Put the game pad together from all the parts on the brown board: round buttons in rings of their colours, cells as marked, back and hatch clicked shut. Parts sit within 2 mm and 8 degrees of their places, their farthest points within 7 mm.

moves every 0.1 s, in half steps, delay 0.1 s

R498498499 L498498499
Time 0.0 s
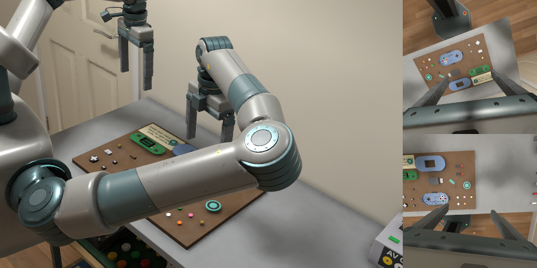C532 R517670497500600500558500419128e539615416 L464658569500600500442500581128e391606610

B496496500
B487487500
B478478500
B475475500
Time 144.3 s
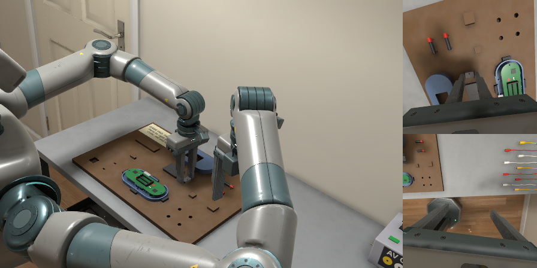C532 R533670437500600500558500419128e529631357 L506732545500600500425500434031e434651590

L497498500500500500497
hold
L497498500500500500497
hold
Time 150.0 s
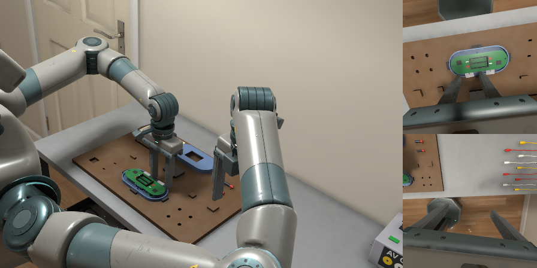C532 R533670437500600500558500419128e529631357 L487729537500600500427500568054e426651596

L503472500
L511476499
L535480496500502500500
L565486492
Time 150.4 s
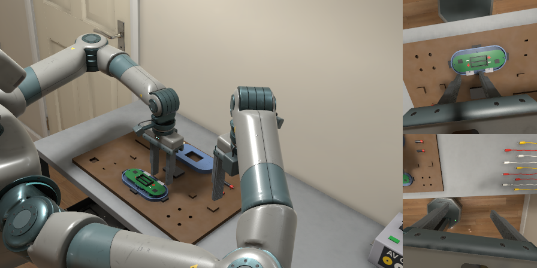C532 R533670437500600500558500419128e529631357 L488725537500600500427500568054e427649595

L604490489
L635494486501502498500
L656496483
L660498481500504497500
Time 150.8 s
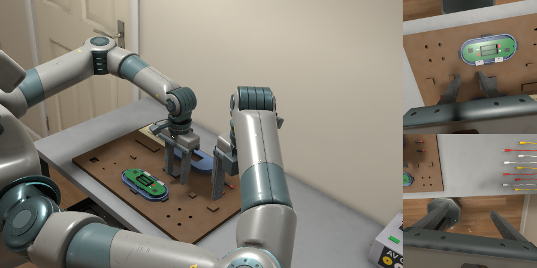C532 R533670437500600500558500419128e529631357 L505724536499600500428499569054e440649585

L643502483
L615506488
L577508492
L547510498
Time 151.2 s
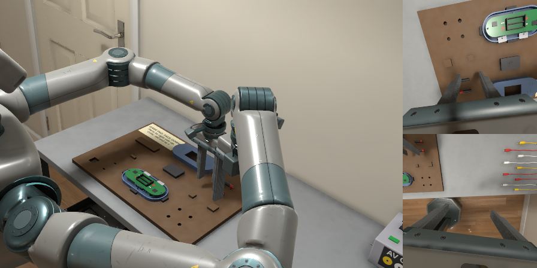C532 R533670437500600500558500419128e529631357 L527724533499600499429500570054e453652572

L523510498
L507510501
hold
L499504502
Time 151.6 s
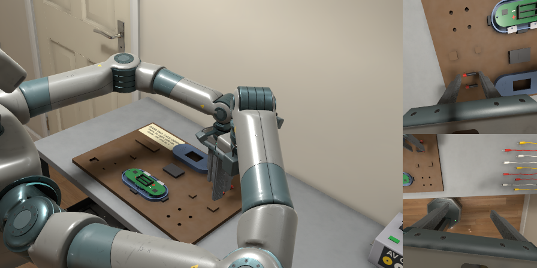C532 R533670437500600500558500419128e529631357 L531726533500600500429500570054e454653570

hold
L497500500
hold
hold
L498506499500498500500
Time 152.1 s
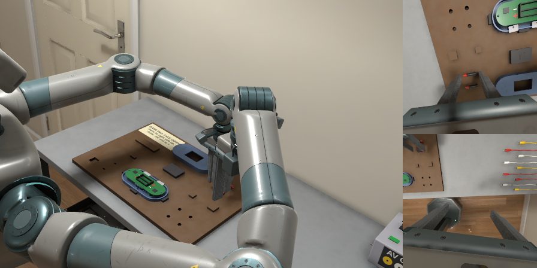C532 R533670437500600500558500419128e529631357 L531727533500600500429500570054e454653570

L500512500500496500500
L500520500
L500522500500496500500
L498518499
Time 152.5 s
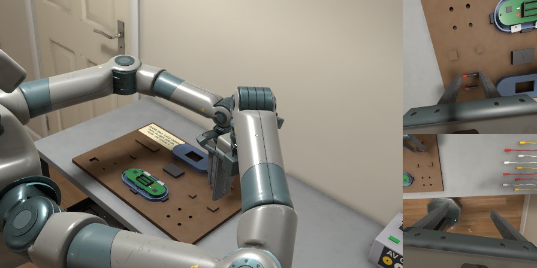C532 R533670437500600500558500419128e529631357 L532730533500600500428500569054e455655570

hold
L497504500
hold
hold
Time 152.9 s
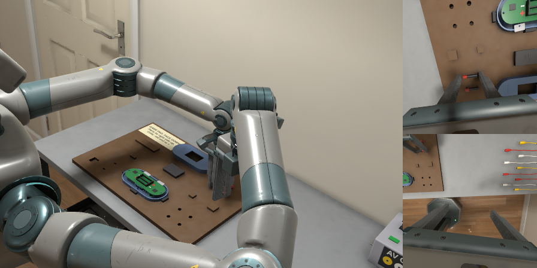C532 R533670437500600500558500419128e529631357 L532731532500600500427500569054e455656569

hold
L497498500500500500497
hold
L497498500500500500497
hold
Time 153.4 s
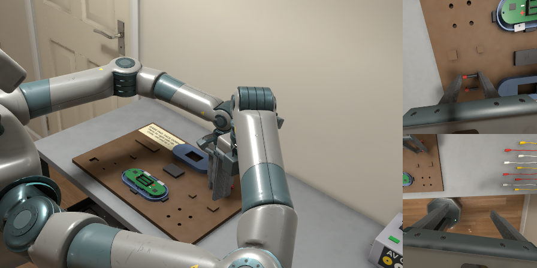C532 R533670437500600500558500419128e529631357 L532731533500600500427500569048e455656569

L497498500500500500497
hold
L497498500500500500497
hold
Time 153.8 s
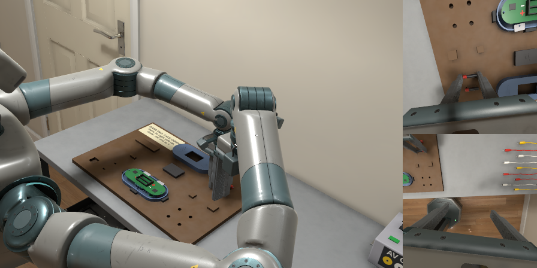C532 R533670437500600500558500419128e529631357 L532731533500600500427500569044e455656569

L497498500500500500497
hold
hold
L497498500501500498497
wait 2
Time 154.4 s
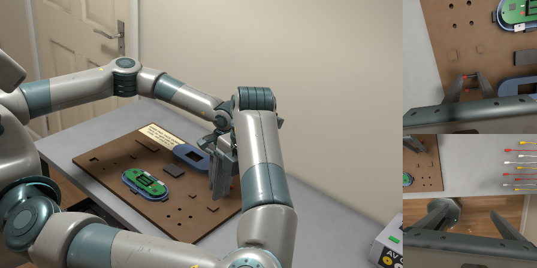C532 R533670437500600500558500419128e529631357 L532731533500600500427500569043e455656569

hold
L497492500
L497488500
L497480500
L496474499
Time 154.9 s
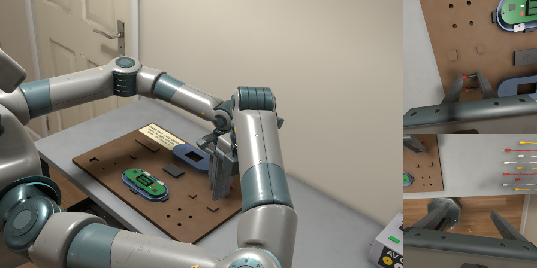C532 R533670437500600500558500419128e529631357 L532730533500600501427500569043e455655569

L492466501
L484458500
L463460503e482472521
L435468505e465476541
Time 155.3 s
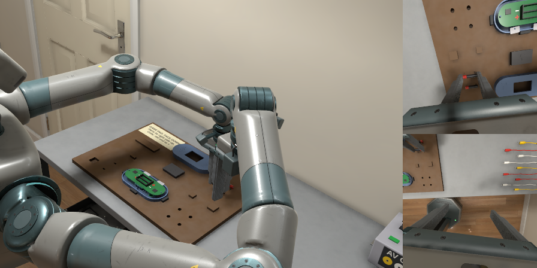C532 R533670437500600500558500419128e529631357 L531725533500600501427500569043e454652571

L397480510e441480566
L365488511e417482585
L342494513
L329496512
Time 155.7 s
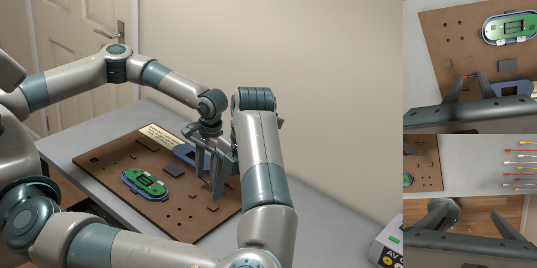C532 R533670437500600500558500419128e529631357 L518722534501600501427500569043e446649579

L325496511
L331498511497500503500
L352498511
L380500508
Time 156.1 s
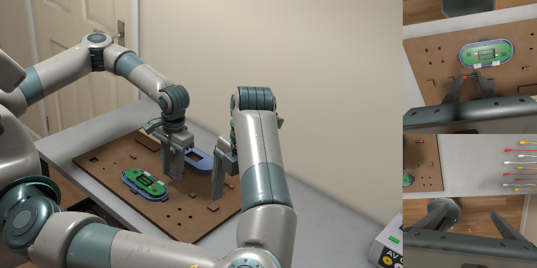C532 R533670437500600500558500419128e529631357 L492722536501600501427500569043e429647593

L418500507
L451500503
L475502502
L487504500
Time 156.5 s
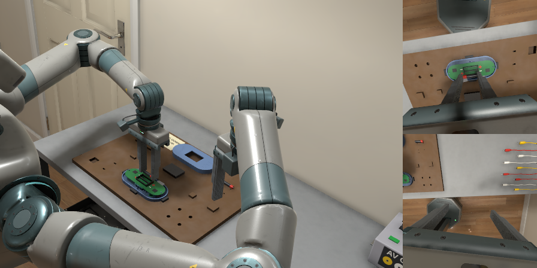C532 R533670437500600500558500419128e529631357 L477722537501600500427500569043e419647599

hold
hold
L497500500
hold
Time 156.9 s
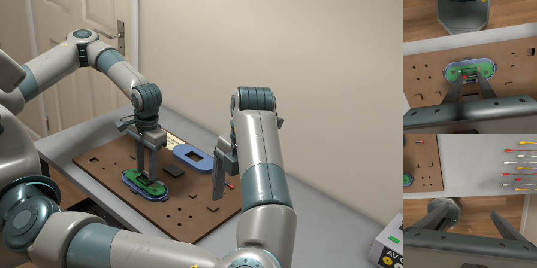C532 R533670437500600500558500419128e529631357 L475723537500600500427500569043e418648600

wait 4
L499502502
L499506502
L499510502e500500500
L497510500e500500500
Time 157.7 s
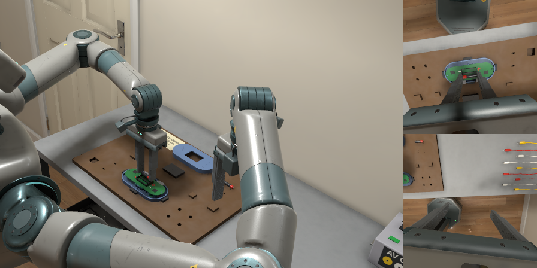C532 R533670437500600500558500419128e529631357 L475724537500600500427500569043e419648600

L498508499e504504498
L498508499e502506501
hold
hold
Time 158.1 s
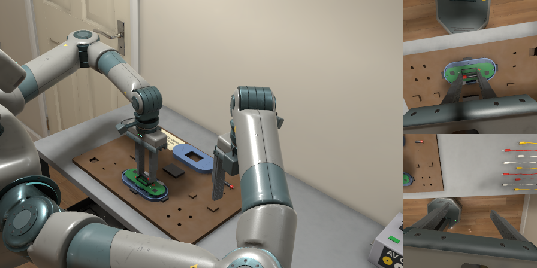C532 R533670437500600500558500419128e529631357 L476725537500600500427500569043e419648600

hold
L497502500501500498504
hold
hold
L497498500
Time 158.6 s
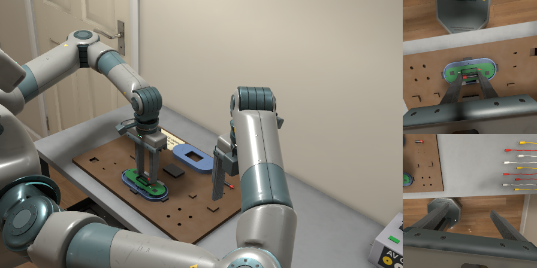C532 R533670437500600500558500419128e529631357 L475726537500600500427500569047e419648600

hold
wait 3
L497494500500500500507
L497488500
L497482500
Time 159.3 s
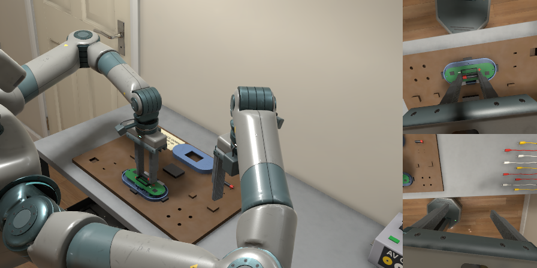C532 R533670437500600500558500419128e529631357 L475725537500600500427500569054e419648600

L499480502
L502484501
L510488501
L530492502
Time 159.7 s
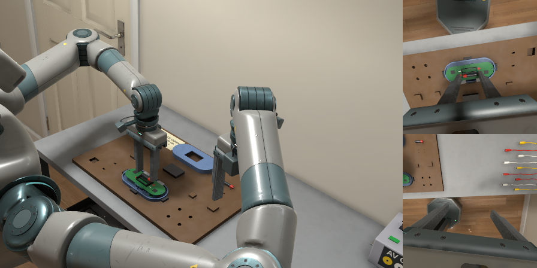C532 R533670437500600500558500419128e529631357 L476723537500600500427500569054e419646599

L554496504500502500500
L589498507
L618498509
L640498511500502500500
